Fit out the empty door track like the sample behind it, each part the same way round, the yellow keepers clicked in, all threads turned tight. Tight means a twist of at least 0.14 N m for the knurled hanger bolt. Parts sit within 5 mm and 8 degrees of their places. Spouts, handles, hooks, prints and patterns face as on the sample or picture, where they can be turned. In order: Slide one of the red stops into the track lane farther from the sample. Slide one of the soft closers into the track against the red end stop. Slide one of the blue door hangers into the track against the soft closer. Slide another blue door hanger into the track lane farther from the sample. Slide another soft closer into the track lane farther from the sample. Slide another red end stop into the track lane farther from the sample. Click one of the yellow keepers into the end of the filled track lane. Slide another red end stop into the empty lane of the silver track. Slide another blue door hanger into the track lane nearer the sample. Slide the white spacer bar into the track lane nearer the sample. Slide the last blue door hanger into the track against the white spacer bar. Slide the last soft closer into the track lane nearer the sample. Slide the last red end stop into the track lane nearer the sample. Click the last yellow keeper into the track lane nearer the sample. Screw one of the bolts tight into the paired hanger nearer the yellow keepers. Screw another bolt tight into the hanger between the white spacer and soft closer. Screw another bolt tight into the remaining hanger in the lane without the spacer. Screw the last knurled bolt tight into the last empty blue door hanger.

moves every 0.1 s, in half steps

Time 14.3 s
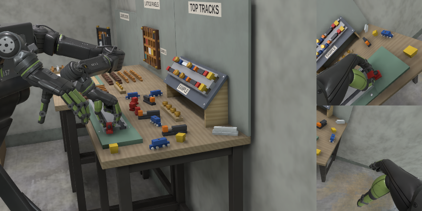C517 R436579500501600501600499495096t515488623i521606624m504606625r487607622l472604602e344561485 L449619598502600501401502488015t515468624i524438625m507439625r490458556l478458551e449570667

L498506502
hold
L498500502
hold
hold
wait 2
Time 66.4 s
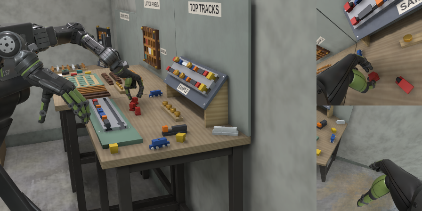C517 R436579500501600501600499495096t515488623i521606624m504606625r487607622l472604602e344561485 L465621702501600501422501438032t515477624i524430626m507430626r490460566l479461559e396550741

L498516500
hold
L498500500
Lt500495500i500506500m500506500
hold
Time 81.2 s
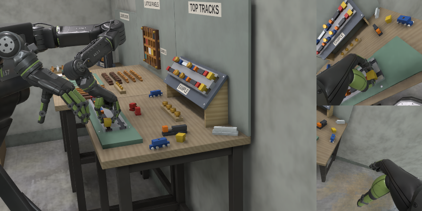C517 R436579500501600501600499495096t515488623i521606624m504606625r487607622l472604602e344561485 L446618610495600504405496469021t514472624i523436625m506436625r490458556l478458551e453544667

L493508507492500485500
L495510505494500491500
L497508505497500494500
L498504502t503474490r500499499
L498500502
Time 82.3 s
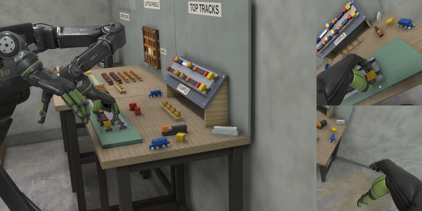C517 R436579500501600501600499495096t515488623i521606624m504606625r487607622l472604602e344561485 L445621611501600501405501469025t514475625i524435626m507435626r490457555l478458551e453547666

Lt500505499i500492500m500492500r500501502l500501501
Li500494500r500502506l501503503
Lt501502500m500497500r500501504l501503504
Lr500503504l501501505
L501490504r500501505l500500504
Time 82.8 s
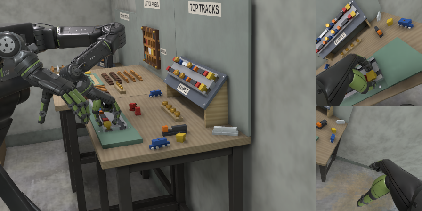C517 R436579500501600501600499495096t515488623i521606624m504606625r487607622l472604602e344561485 L445621611501600501405501469036t515479624i524428626m507428626r490459561l479461555e453547666

L503476504501504496500l501501503
L511472506504504489500r500499503l500500502
L526480510505502481500r500500502l500500502e498480488
L526490510505500481500
L513500506502500489500r500500501
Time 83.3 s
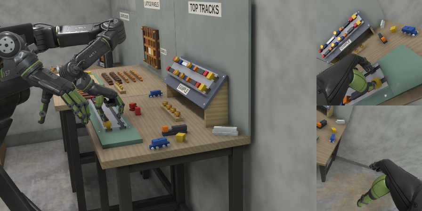C517 R436579500501600501600499495096t515488623i521606624m504606625r487607622l472604602e344562485 L450616612513599505405513471036t515479624i524428626m507428626r490460566l478461559e453543665

L503510504
L499520504
L499524504
L501530506
L503532506
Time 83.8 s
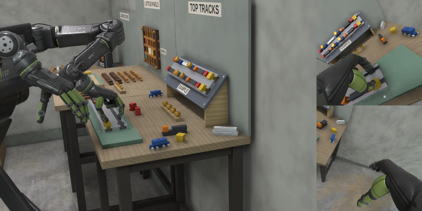C517 R436579500501600501600499495096t515488623i521606624m504606625r487607622l472604602e344562485 L450617612514599503405514472033t514476623i524428626m507428626r490460566l478461559e453544665

L503532508t501503502
hold
Lt502505503
L506520509t502506503
L506500509t502507503
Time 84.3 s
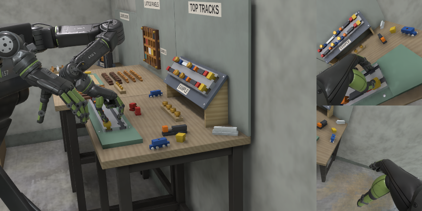C517 R436579500501600501600499495096t515488623i521606624m504606625r487607622l472604602e344562485 L450617612513599503405513472032t515475624i524428626m507428626r490460566l478461559e453544666

L494492503503500504500t502507502
L475498494498500514500
L466506493495500517500t500501500e500504500
L475516498496500511500t499498499e500510498
L488518500t499497499e502508498
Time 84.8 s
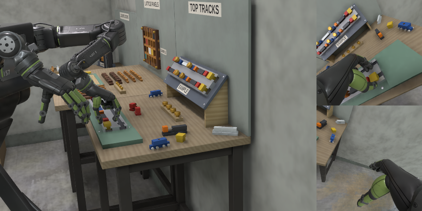C517 R436579500501600501600499495096t515488623i521606624m504606625r487607622l472604602e344561485 L446618611502600501404503471038t516481626i524428626m507428626r490460566l478461559e453545666

L496514501e501508496
L500506502t499499499
hold
hold
Lt500495500i500505500m500506500
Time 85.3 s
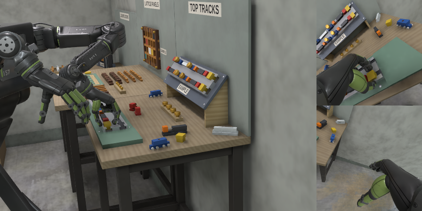C517 R436579500501600501600499495096t515488623i521606624m504606625r487607622l472604602e344561485 L445621611502600501404502471035t515478624i524428626m507428626r490460566l478461559e453546666

hold
Li500506500m500506500
Lt500496500i500506500m500506500
Lt500496500i500506500m500504500
Lt500497499i500502499m500503498
Lt501489497i499505498m499506497r500500498l501500498
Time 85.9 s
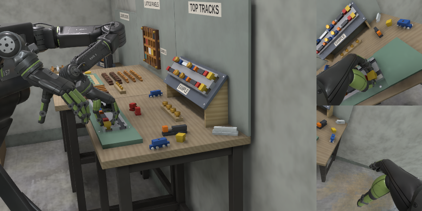C517 R436579500501600501600499495096t515488623i521606624m504606625r487607622l472604602e344561485 L445620611502600501404503471024t515474625i524435626m507435626r490460566l478461559e453546666

Lt502481494i499508497m499509496r500500497
Lt502480494i499509497m499510496r500500497l501499497
L498496502t502480494i499510497m500511496r500500497
Lr500500497l501500498
Li498510497r500500497l500500498
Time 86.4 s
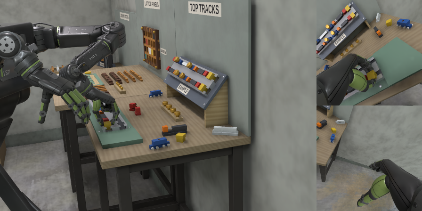C517 R436579500501600501600499495096t515488623i521606624m504606625r487607622l472604602e344561485 L445621611502600501404502471022t515472624i524435625m507436626r490460561l479460556e453546666

L498494502r500500497l500500498
hold
Lr500499497l500499498
Lt501485496i499508498m499508497
L498496502t500495499i500503499m500503499r500500501l501500500
Lt500501500i500499500m500499500l500501501
Lt500503500i500497500m500497500
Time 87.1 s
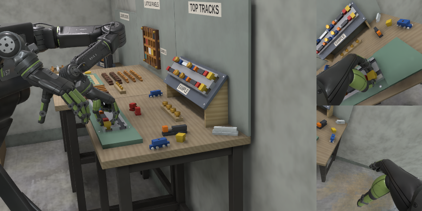C517 R436579500501600501600499495096t515488623i521606624m504606625r487607622l472604602e344561485 L445620611502600501404502471024t515474624i524434625m507435626r490460559l479460553e453546666

Lt500505500i500495500m500495500l500500501
Lt500506500i500494500m500493499r500500502l500500502
L500500502500500502500t500503500i500496500m500495499r500501503l501501503
Lm500498500r500500502
L498498502t500499500r500500502l501501503
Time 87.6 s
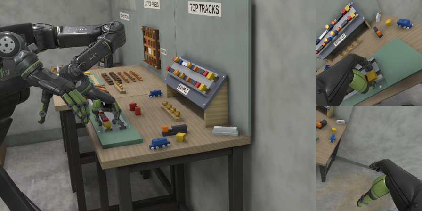C517 R436579500501600501600499495096t515488623i521606624m504606625r487607622l472604602e344561485 L445620611501600501404502471036t515479624i524428625m507427625r490460562l479461556e453546666

Lr500500502l500500502
Lm499501500r500500502
Lr500500502l500500501
Ll500500501
L499496504
L501482508500504500500
L505470517500508500500t500499500m500501500
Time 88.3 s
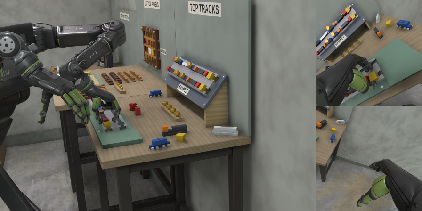C517 R436579499501600501600499495096t515488623i521606624m504606625r487607622l472604602e344561485 L446618612501600501404502473035t515478624i524428625m506428626r491460565l479461559e453545667

L512470549500518500500t500494499i500503500m500503499r500499500
L519474580498530500500t500499500i500501500m500501500r500499501e479466619
L524484599498534500500i500501500e461470650
L527494607500536500500e439482662
L527498607500536500500
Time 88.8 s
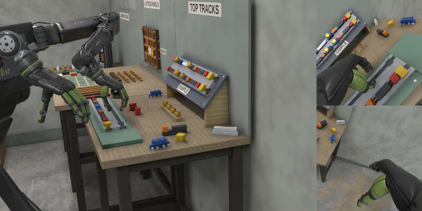C517 R436579500501600501600499495096t515488623i521606624m504606625r487607622l472604602e344561485 L452614635501600500400501502032t515477624i524430625m506430625r491459566l479461559e444537700

L527500607500536500500
L527498607500536500500
L527498605500534500500
L525500605500534500500
L527500605500536498500
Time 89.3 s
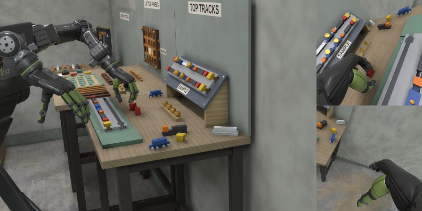C517 R436579500501600501600499495096t515488623i521606624m504606625r487607622l472604602e344561485 L459614663500600499406501535032t515477624i524430625m506430625r491459566l479461559e406546738

L526508599500536498500
L524514587502534498500
L515514556502524498500
L506510525500512498500
L501504508500506500500
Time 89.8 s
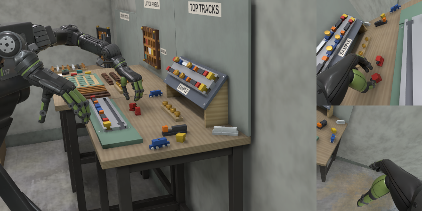C517 R436579500501600501600499495096t515488623i521606624m504606625r487607622l472604602e344561485 L464617679501600497416503554032t515477624i524430625m506430625r491459566l479461559e389552743

L498500500502502500500
hold
hold
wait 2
L498498498
hold
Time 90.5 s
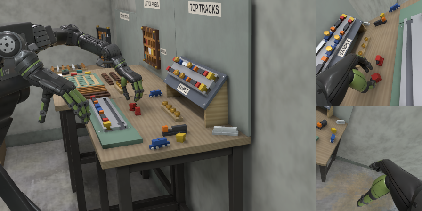C517 R436579500501600501600499495096t515488623i521606624m504606625r487607622l472604602e344561485 L464617679501600498416502555032t515477624i524430625m506430625r491459566l479461559e389552743

L498498498
hold
hold
L496518501
L496536501
L498532500
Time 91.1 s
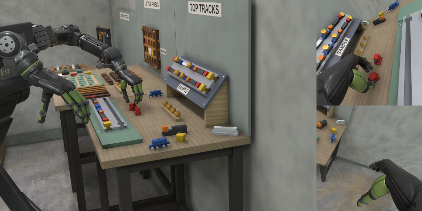C517 R436579500501600501600499495096t515488623i521606624m504606625r487607622l472604602e344561485 L464621679501600498416502555032t515477624i524430625m506430625r491459566l479461559e390551743

L500516500
L500506500
hold
hold
Lt500495500i500505500m500505500
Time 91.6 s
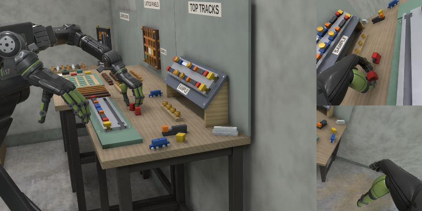C517 R436579500501600501600499495096t515488623i521606624m504606625r487607622l472604602e344561485 L464624679501600498416502555032t515477624i524430625m506430626r491459566l479461559e391551743

hold
Li500505500m500506500
Lt500496500i500505500m500506500
Lt500496500i500505500m500505500
Lt500496500i500505500m500506500
